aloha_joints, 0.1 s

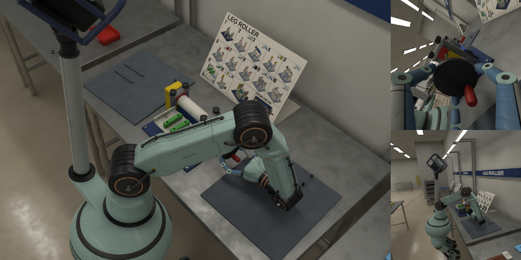R joints 38 51 104 54 105 11, 340 -57 951, -1 100 0, 1 0 -100, 80, tips 0 -50 146, 41 23 146, -41 23 146. Torso joints 257. Base. Camera -338 -654 2076, 43 50 -75, 76 -65 0
[0.666, 0.890, 1.808, 0.938, 1.837, 0.194, 0.57, 0.000, -0.050, 0.146, 0.041, 0.023, 0.146, -0.041, 0.023, 0.146, 0.257, 0.000, 0.000, 0.000]

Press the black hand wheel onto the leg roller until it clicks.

[0.642, 0.899, 1.837, 0.963, 1.805, 0.170, 0.46, 0.000, -0.027, 0.142, 0.006, 0.004, 0.134, -0.006, 0.004, 0.134, 0.257, 0.000, 0.000, 0.000]
